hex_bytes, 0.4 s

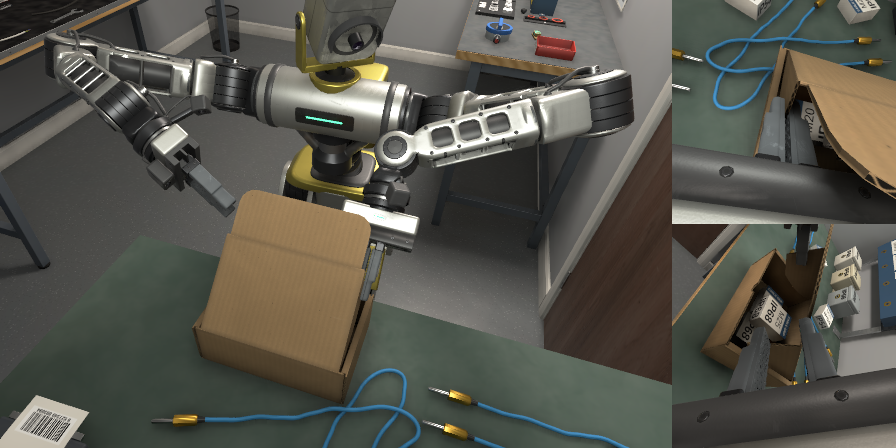R -146 445 521, 75 47 -46, 21 -83 -51, 29. L 57 510 415, -24 63 -74, -96 -4 28, 2. Base. Camera 1495, 3 68 74, 100 -4 0

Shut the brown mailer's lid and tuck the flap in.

8118627E5635A1BA3EB60800800800800800800FFF800800800
